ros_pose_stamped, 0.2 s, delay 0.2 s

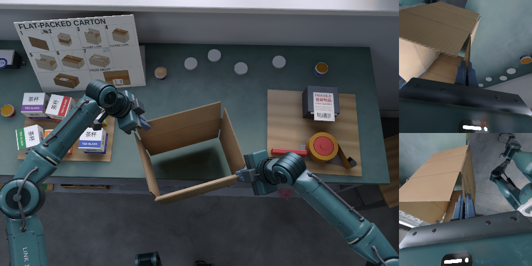R 420 -239 311, 11 42 -90, -95 -23 -22, 3. L 584 39 305, -10 -39 -91, 95 24 -20, 3. Base. Camera 247 -113 1265, 30 -1 -95, -3 -100 0
right_pose: {position: {x: 0.4199, y: -0.2385, z: 0.3109}, orientation: {x: -0.780, y: 0.584, z: 0.086, w: 0.206}}
right_gripper: {position: 0.0027}
left_pose: {position: {x: 0.5837, y: 0.0389, z: 0.3047}, orientation: {x: 0.588, y: 0.782, z: -0.191, w: 0.081}}
left_gripper: {position: 0.0028}
base: {forward: 0.0000, left: 0.0000, turn_left: 0.000}

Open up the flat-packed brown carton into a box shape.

right_pose: {position: {x: 0.4206, y: -0.2380, z: 0.3111}, orientation: {x: -0.778, y: 0.587, z: 0.085, w: 0.207}}
right_gripper: {position: 0.0000}
left_pose: {position: {x: 0.5835, y: 0.0393, z: 0.3048}, orientation: {x: 0.589, y: 0.781, z: -0.194, w: 0.080}}
left_gripper: {position: 0.0000}
base: {forward: 0.0853, left: 0.0564, turn_left: -0.030}
